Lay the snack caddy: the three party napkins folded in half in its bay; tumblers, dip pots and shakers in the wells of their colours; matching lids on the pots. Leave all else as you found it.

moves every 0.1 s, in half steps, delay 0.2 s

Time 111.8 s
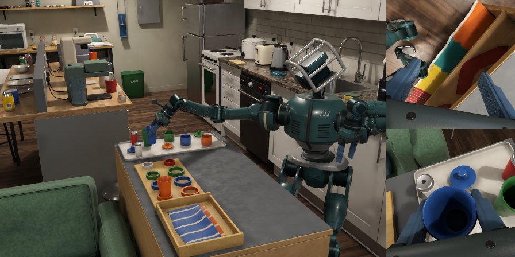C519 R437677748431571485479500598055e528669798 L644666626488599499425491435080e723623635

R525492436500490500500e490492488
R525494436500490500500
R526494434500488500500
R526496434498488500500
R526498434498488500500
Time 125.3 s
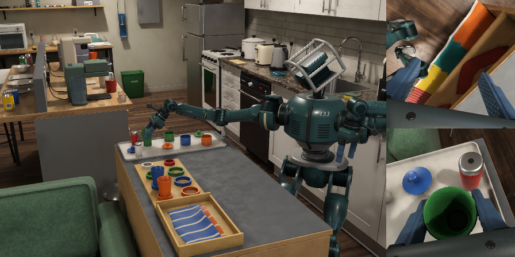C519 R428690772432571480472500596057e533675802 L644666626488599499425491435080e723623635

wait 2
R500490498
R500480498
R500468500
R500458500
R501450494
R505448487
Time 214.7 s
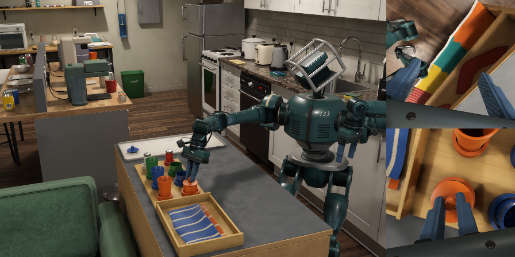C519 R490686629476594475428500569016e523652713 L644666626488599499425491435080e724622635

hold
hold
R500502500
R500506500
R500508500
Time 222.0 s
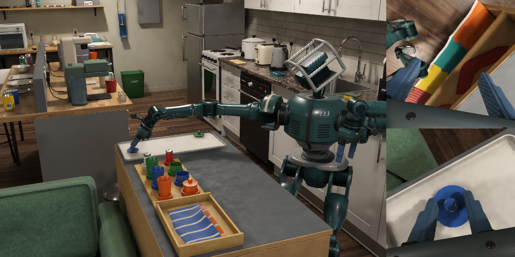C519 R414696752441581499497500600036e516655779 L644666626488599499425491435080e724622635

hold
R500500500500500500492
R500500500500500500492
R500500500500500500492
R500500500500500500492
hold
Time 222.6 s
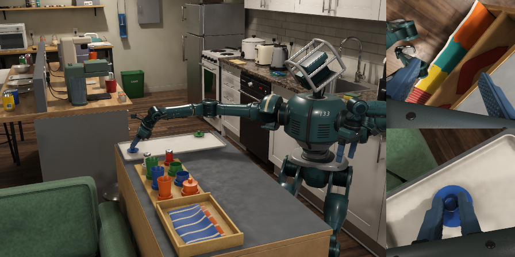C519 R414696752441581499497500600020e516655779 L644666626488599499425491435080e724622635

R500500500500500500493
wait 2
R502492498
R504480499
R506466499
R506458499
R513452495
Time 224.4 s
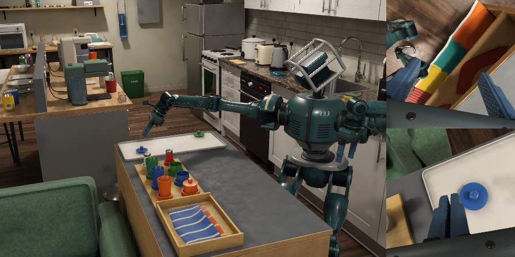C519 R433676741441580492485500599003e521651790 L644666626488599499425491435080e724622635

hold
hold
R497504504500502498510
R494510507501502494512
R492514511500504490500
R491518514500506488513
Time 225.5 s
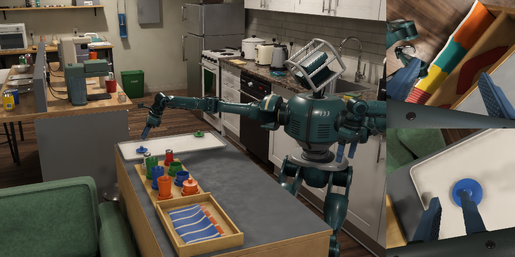C519 R430681744451587494490501600028e518652784 L644666626488599499425490435080e724622635

R491532516502506488500
R493532513502504492500
R496532507501502496500
R497530505
R499526504
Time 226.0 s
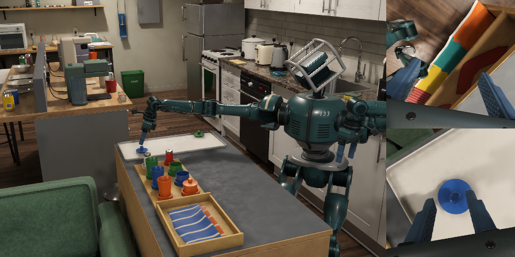C519 R427689749465594498497500600042e515654775 L644666626488599499425491435080e724622635

R500522502
R500518500
R500512500
R500510500
hold
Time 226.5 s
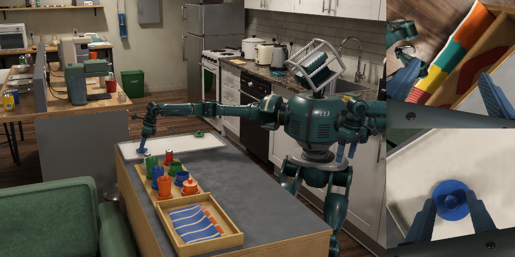C519 R427697750466594499497500600042e515655776 L644666626488599499425491435080e724622635

hold
hold
R498500500500500500492
R496500501
hold
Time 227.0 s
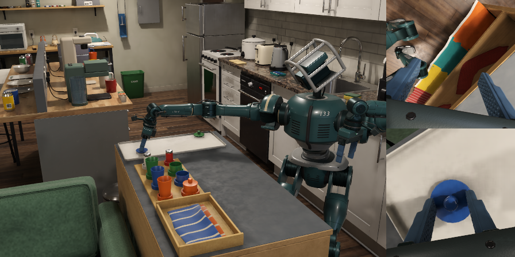C519 R427698750466594499497500600042e515655776 L644666626488599499425491435080e724622635

hold
hold
hold
hold
R500500500500500500466
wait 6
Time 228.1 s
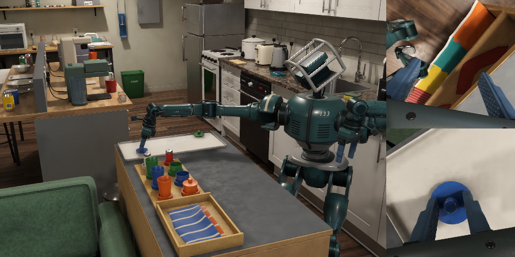C519 R426698750466594499497500600034e515655775 L644666626488599499425491435080e724622635

hold
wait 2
R500494500
R502488498
R502482498
R502478500
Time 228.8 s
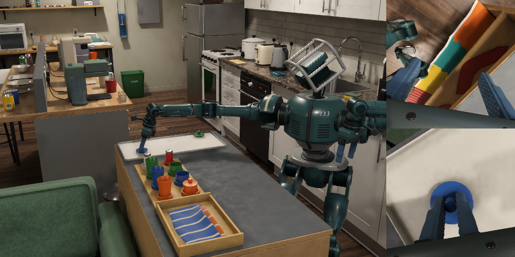C519 R426698751466594499497500600017e515655775 L644666626488599499425491435080e724622635

R504472499
R505468497
R507462497
R511462494500498498500
R519462487500496498500
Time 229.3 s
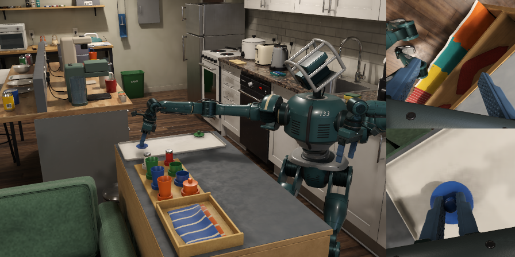C519 R427692750466594499497500600017e515654775 L644666626488599499425491435080e724622635

R527466479500492500500
R534470474500490500500
R539474469500488500500
R541476468500488500500
R541478468498488500500
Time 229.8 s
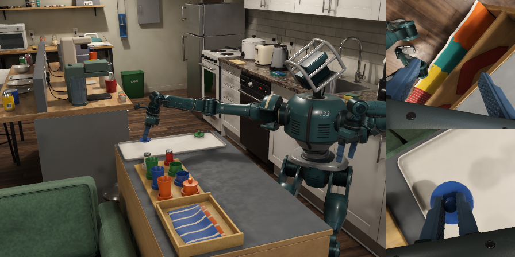C519 R433681746466594497492500600017e516652778 L644666626488599499425491435080e724622635

R542478466498488498500
R542478466500488498500
R540480463500488500500
R537486460500488500500
R533492456500488500500
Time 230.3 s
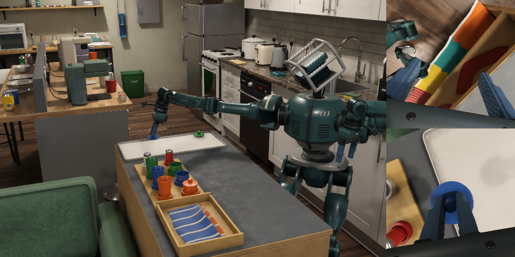C519 R443676738467594494482500598017e517652782 L644666626488599499425491435080e724622635

R532496451500488500500
R530498451500488498500
R531500449498488498500
R531500449498488500500
R530500451500490500500
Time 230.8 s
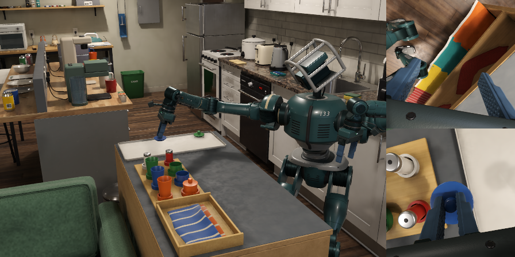C519 R454673724468594490469500595017e517652780 L644666626488599499425491435080e724622635

R531500449500490500500
R531500449500488500500
R530498451500488500500
R530498451500488500500
R531500449500488500500e493498476
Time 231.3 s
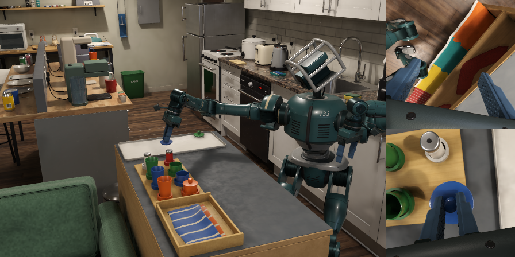C519 R462673710469594486459500591017e515653775 L644666626488599499425491435080e724622635

R529502449500490500500e491498474
R525504448500490500500e492502470
R519508447500488500500e493504466
R513510447498490500500
R509514447498490500500
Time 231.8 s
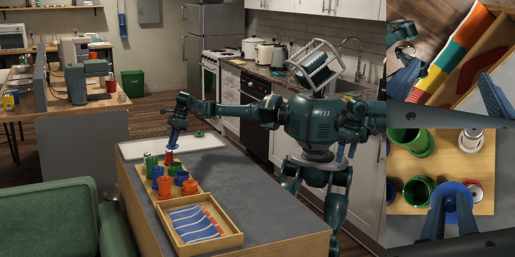C519 R470674696471594483450500587017e513653767 L644667626488599499425491435080e724622635

R509516445500490500500
R507518446500490500500
R506516450500490502500
R505514456500492502500
R506512460500494500500
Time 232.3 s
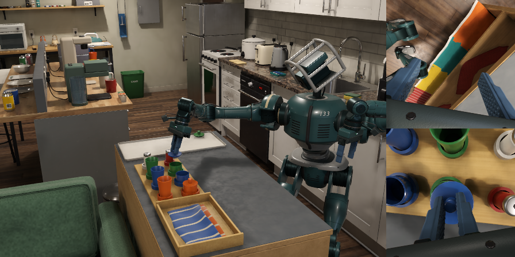C519 R473678681473594480442501581017e512655756 L644666626488599499425491435080e724622635

R505510464500494500500
R504508472500494500500
R502506478500496500500
R502504482
R502502488500498502500
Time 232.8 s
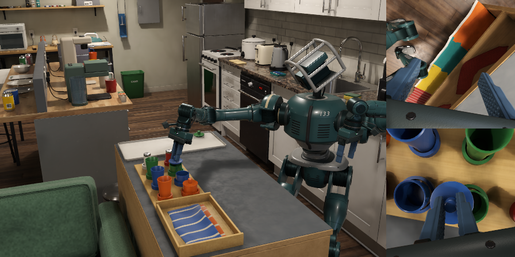C519 R474681671474594478437500577017e512656748 L644666626488599499425491435080e724622635

R501502494
hold
hold
hold
R503500496
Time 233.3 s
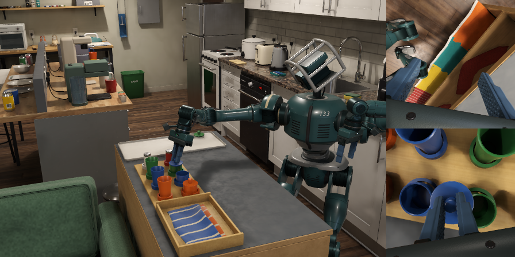C519 R474682668474594478435500576017e512656746 L644666626488599499425491435080e724622635

R506500491
R507502483
R510502480
R513502474
R516504471
R516504471
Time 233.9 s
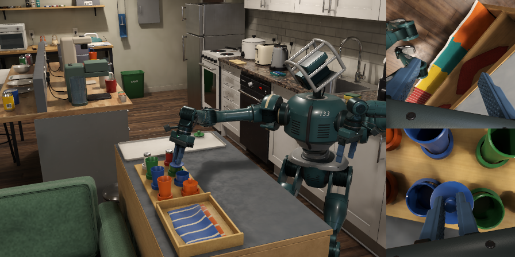C519 R476682665474594478435500576017e512656743 L644666626488599499425491435080e724622635

R514504472
R511504476
R510506480
R509508486
R508508489
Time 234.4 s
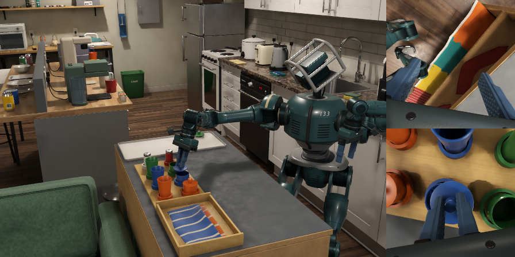C519 R479684657474594478435500576017e513657737 L644666626488599499425491435080e724622635

R507506493
R505506495
hold
hold
hold
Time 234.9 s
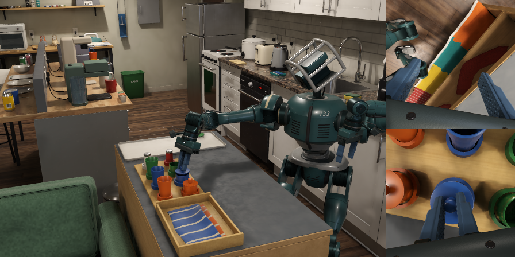C519 R482686654474594478435500576017e514657735 L644666626488599499425491435080e724622635

R500502500
R498504500
R498506500
R500506500
R500506500
R500506502
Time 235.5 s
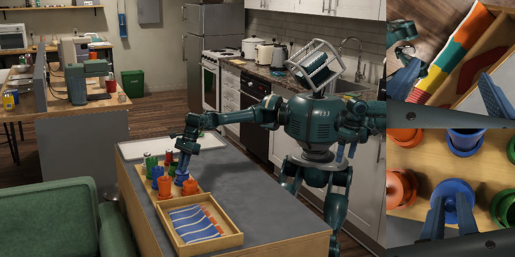C519 R481687654474594478435500576017e514658735 L644666626488599499425491435080e724622635

R500506502
R500506500
R500508500
R500512500
R500514500
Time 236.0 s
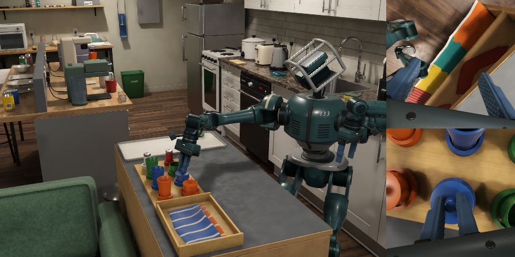C519 R481688654474594477435500576017e514658735 L644666626488599499425490435080e724622635

R500518500
R500520500
R500522500
hold
hold
R500516500
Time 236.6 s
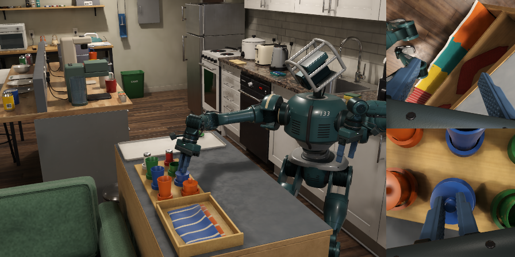C519 R481688654473593477435500576017e514659736 L644666626488599499425490435080e724622635

R500510500
R500504500
R500500500502500498519
hold
hold
hold
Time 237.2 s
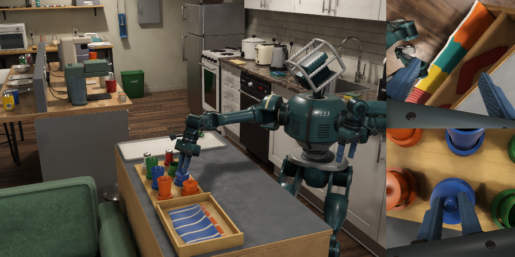C519 R481688654474594478435500576026e514658735 L644666626488599499425491435080e724622635

hold
hold
R502488500
R504474503
R506460509500500500503
R509454518
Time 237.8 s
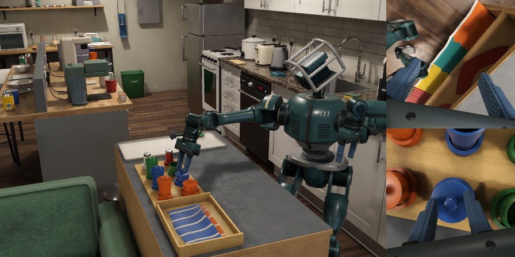C519 R481687654474594478435500576036e514658735 L644666626488599499425491435080e724622635

R509458535500504498500
R510466551501508496500
R508480569503512496500
R508492581503514496500
R507500587503514496500
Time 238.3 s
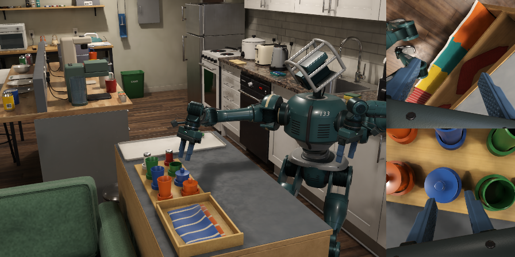C519 R484676664474594479438500579039e513654740 L644666626488599499425491435080e724622635

R506502589503514495503
R508500589503514495500
R508500589503514495500
R508500589503514496500
R508500589501514496500
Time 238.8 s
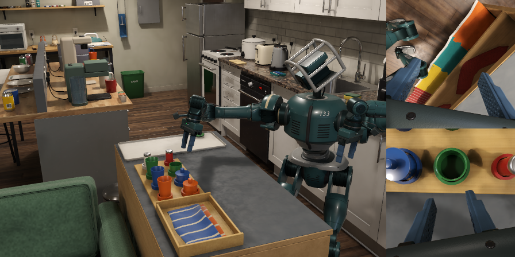C519 R486675688475596485450500586042e512655760 L644666626488599499425491435080e724622635

R509500587501514494500
R509500587503514495500
R509502587503516496500
R509504587501516496500
R511506588501514496500
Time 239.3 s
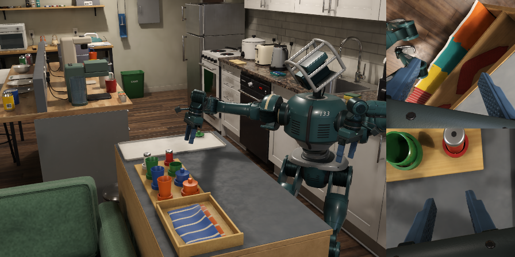C519 R489675710476596489460500592042e517652782 L644666626488599499425491435080e724622635

R511508588501514496500e548488573
R511508588501514496500e550496565
R511508588501514496500
R511508588501516494500
R511506588501516496500
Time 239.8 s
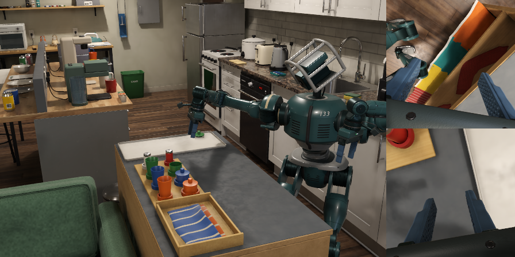C519 R492676734477597493474501597042e530648803 L644666626488599499425491435080e724622635

R513506588501514496500
R513506588501514496500e561502543
R511508588501514496500e558506536
R511508588503516496503e560504535
R511508588503516496500e559504530
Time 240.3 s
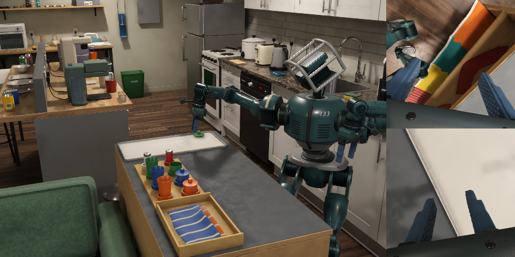C519 R496679761481598497489501599042e548647818 L644666626488599499425491435080e724622635

R511508588501514496500e558504526
R513508588501514496500e555506521
R511510586500514498500
R512518584500514498500
R510526582501512496500
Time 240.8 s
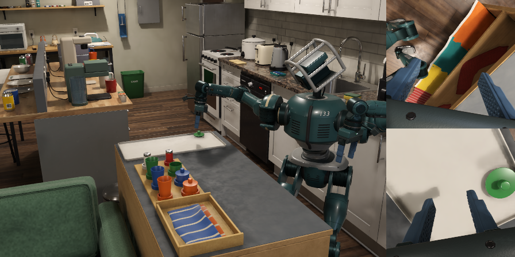C519 R499680783484599500502501600045e564648826 L644666626488599499425491435080e724622635

R507528569501510496500
R505526556502508498500e524512505
R504520542502506500500e518514504
R504514529500504500500e512514502
R501508515e506506501
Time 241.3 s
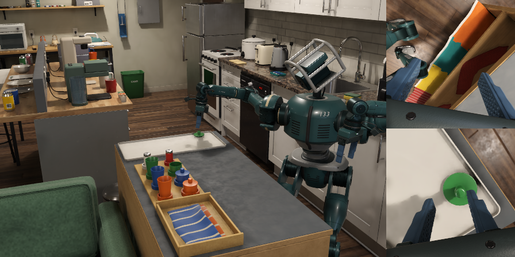C519 R502687804486599502513500599045e576651829 L644666626488599499425491435080e724622635

hold
R500500500
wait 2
R500502500
R500508498500500500497
R500514498e500516500
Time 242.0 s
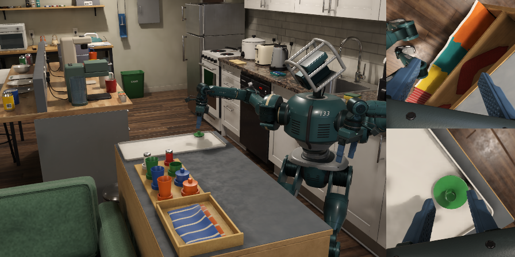C519 R502689806486599502514500599045e578652829 L644666626488599499425491435080e724622635

R500518500500500500497e496524499 Le500504500
R500524500e495530497
R500528500e498532498
R500526498e498532498
R500520498500500500497e498530498
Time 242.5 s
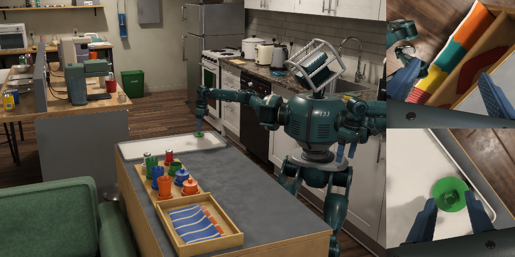C519 R502693806486599502514500599039e577657829 L644666626488599499425491435080e724622635

R500514500e493526494
R500512500e495524495
hold
R500502500
hold
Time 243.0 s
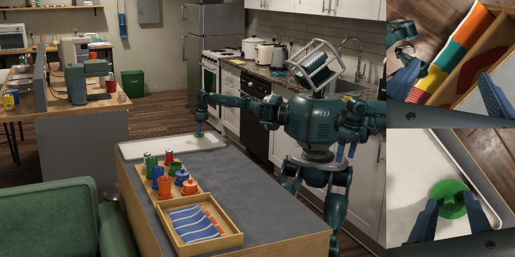C519 R502698806486599501514501599036e577665828 L644666626488599499425490435080e724622635

hold
R500500500500500500464
hold
hold
hold
hold
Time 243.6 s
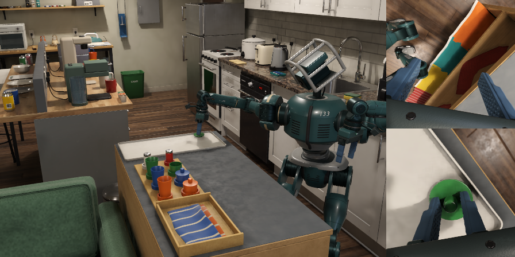C519 R502699806486599502514500599027e577665828 L644666626488599499425491435080e724622635

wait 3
R500494500
R500488500
R498482498
R498476498
R500470498
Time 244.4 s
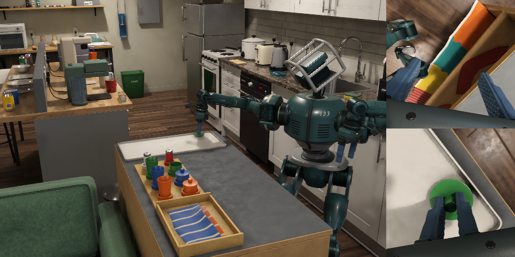C519 R502697806486599501514501599016e577665828 L644666626488599499425491435080e724622635

R501466496
R498462491
R497462485
R496466471500496500500e482466498
R494474458500492500500e480466498
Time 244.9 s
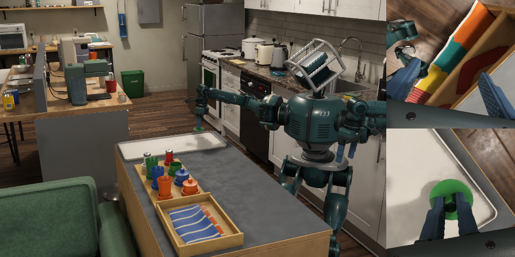C519 R502689805486599502515500599016e574661829 L644666626488599499425491435080e724622635

R490480447500490500500e469480494 Le500498500
R490484441500490500500e465486491
R490486441500490500500e469468492 Le498494500
R490488441500490500500e469468490
R490486441498490500500
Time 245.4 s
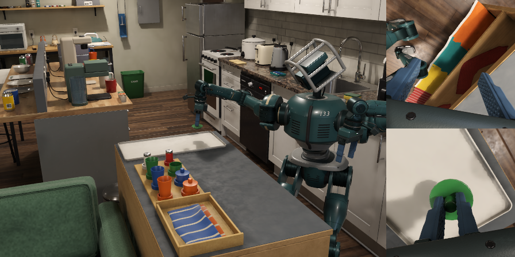C519 R500682793486599501508500600016e567654827 L644666626488599499425490435080e724622635

R490486441498490500500e464474485
R490486441500490500500e465468483
R490486439500490500500
R490488439500490500500e452502476
R490490441500490500500
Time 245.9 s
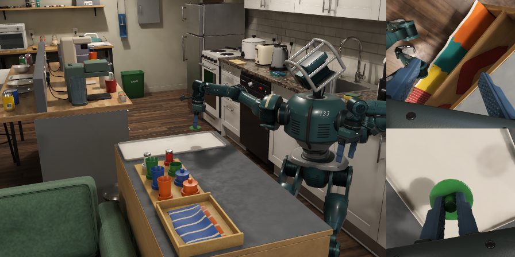C519 R497678777486599500498500600016e558646823 L644666626488599499425490435080e724622635

R488492440500490500500
R486494440500490500500
R484496440498488502500
R486498440498488500500
R486498440500490500500
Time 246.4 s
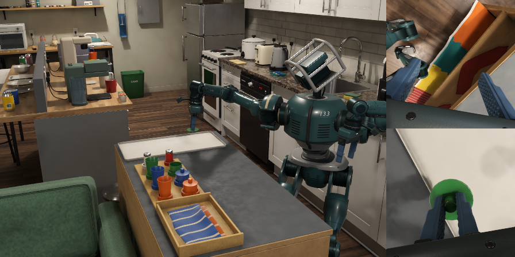C519 R493676760487599499488500599016e545645816 L644666626488599499425491435080e724622635

R484498440500490500500
R484498440500488502500
R486498440500488502500
R486498440500488500500
R486498440500490500500
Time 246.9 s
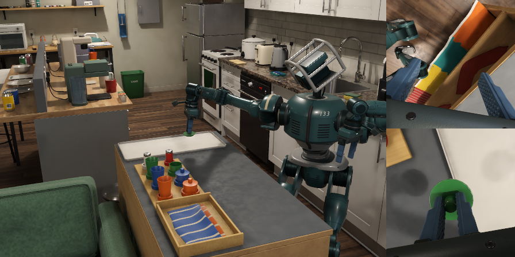C519 R489675745487599497479500598016e532646805 L644666626488599499425491435080e724622635

R486498440500490500500
R486498440500488500500
R484498440500488502500
R484498440500490502500
R483500442500490500500
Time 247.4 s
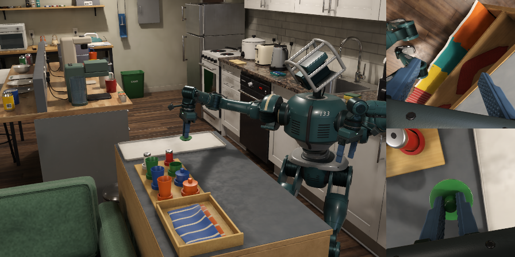C519 R484675727488599496467500595016e522650791 L644666626488599499425491435080e724622635

R481502441500488500500
R477502442500490500500
R474504446500490502500e482504445
R473504452500492502500e488500451
R476504456500492502500
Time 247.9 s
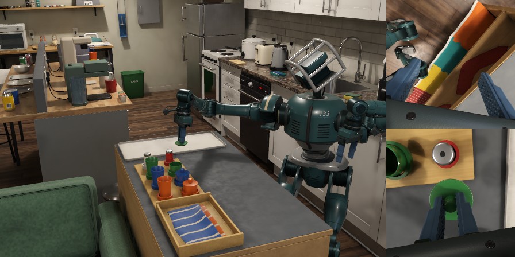C519 R479675711488599494458500591016e514654774 L644666626488599499425491435080e724622635

R479506461500492500500
R482504466500494500500
R485502473500496502500
R488502477500496502500
R491502484
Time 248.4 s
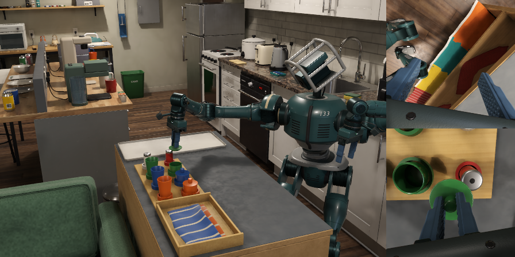C519 R473676700489599493452500588016e512654761 L644666626488599499425491435080e724622635

R494500489500498500500
R497500493
hold
hold
hold
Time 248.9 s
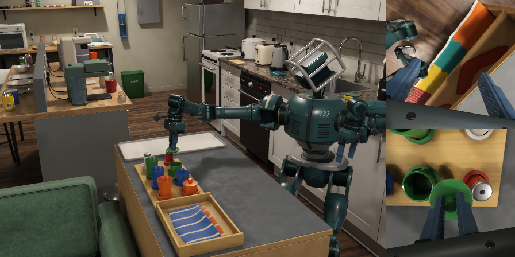C519 R470677695488599493449500586016e512654756 L644666626488599499425491435080e724622635

R501500496
R502502492
R503504484
R502506480
R503508474
R504508470
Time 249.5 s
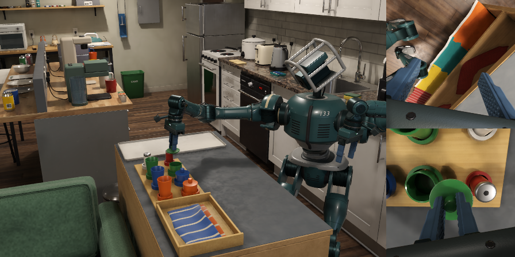C519 R471677693488599493449500586016e512655755 L644666626488599499425491435080e724622635

R504508468
R504510470
R505512475
R506516479
R505518485
